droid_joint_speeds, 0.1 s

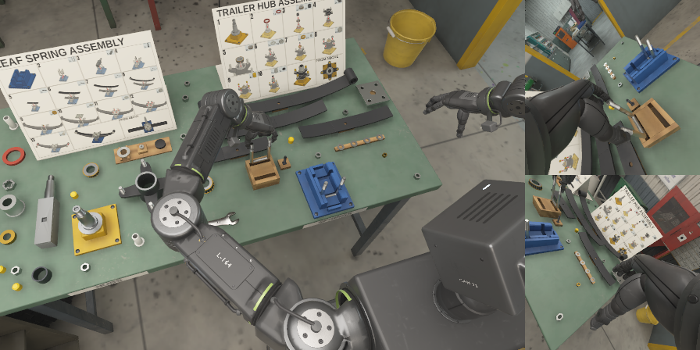R joints 121 85 -110 123 90 -62 14, 451 -309 231, 0 0 -100, 91 42 0, 81, tips 13 -10 103, 18 89 104, 3 90 105, -11 90 102, -24 88 86. L joints 84 37 -84 72 116 -70 -61, 577 134 138, 0 0 -100, -1 100 0, 38, tips 13 -4 105, 12 -72 105, 5 -37 55, -8 -34 50, -18 -33 45. Torso joints 704. Base. Camera 39 324 988, 45 -17 -88, -29 -96 3

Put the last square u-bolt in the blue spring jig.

[0.00, 0.00, 0.00, 0.00, 0.00, 0.00, 0.00, 0.00, 0.000, 0.000, 0.000, 0.000, 0.000, 0.000, 0.000, 0.000, 0.000, 0.000, 0.000, 0.000, 0.000, 0.000, 0.000, 0.01, 0.00, 0.01, 0.01, -0.01, -0.01, 0.02, 0.71, 0.000, 0.000, 0.000, 0.000, 0.000, 0.000, 0.000, 0.000, 0.000, 0.000, 0.000, 0.000, 0.000, 0.000, 0.000, 0.000, 0.000, 0.000, 0.00]
